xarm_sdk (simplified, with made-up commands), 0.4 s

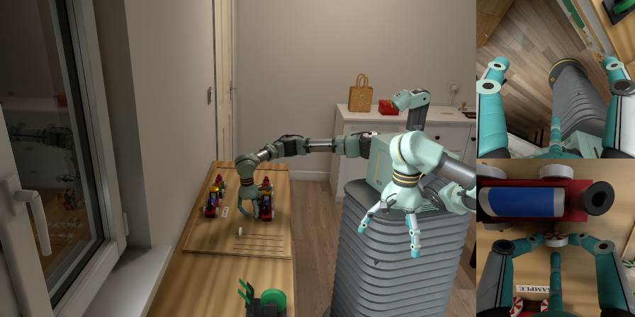R 543 -301 813, -13 4 -99, 73 68 -7, 33, tips 0 -28 146, 24 14 147, -15 9 144. L 364 399 1131, 0 0 -100, 85 -52 0, 142, tips 0 82 147, 71 -41 147, -71 -41 147. Base. Camera 965 1107 1697, -23 -89 -39, -97 25 0
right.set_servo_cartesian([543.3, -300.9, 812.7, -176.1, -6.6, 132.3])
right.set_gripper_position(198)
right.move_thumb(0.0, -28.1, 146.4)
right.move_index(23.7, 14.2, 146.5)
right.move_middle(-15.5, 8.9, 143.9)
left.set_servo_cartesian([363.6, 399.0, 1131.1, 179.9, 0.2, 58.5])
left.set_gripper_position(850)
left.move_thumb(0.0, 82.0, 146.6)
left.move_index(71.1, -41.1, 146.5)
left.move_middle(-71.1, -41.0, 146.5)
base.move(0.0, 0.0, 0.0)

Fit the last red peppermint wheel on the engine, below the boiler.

right.set_servo_cartesian([535.8, -298.0, 813.0, -176.0, -6.7, 132.2])
right.set_gripper_position(204)
right.move_thumb(0.0, -25.6, 145.4)
right.move_index(21.2, 10.2, 145.3)
right.move_middle(-20.0, 11.7, 145.3)
left.set_servo_cartesian([363.9, 398.8, 1131.0, 180.0, 0.2, 58.5])
base.move(-0.1, 0.0, 0.0)
